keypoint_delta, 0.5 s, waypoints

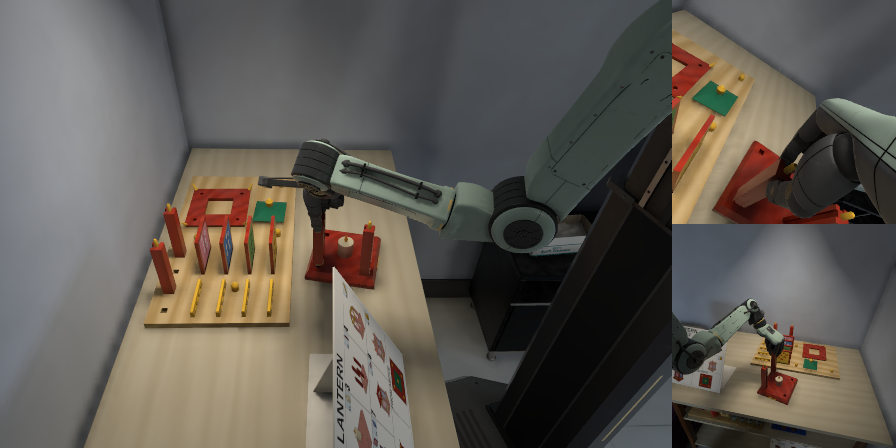R -12 671 783, 1 100 2, 18 -2 98, 8, tips 21 36 148, 21 72 150, 8 54 76, -14 51 67. Base. Camera 846, 2 66 75, 100 -3 0

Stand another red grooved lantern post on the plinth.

R500514500502499508499500492t500514496i502486496m500499501r500499501 B500500500
